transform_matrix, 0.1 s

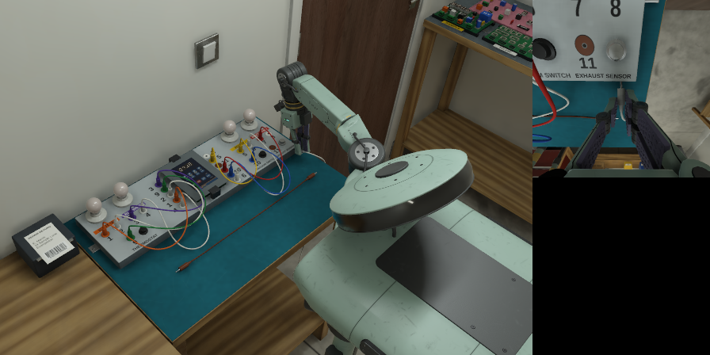R 677 -391 913, -25 0 -97, 1 -100 0, 12. Base. Camera -166 676 2112, 48 -52 -70, -70 -71 5
matrix: 0.969 0.008 -0.249 0.677 0.008 -1.000 -0.002 -0.391 -0.249 0.000 -0.969 0.913; gripper: 0.012
base: 0.000 0.000 0.000

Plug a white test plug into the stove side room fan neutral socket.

matrix: 0.995 0.000 -0.099 0.683 0.000 -1.000 0.002 -0.390 -0.099 -0.002 -0.995 0.919; gripper: 0.009
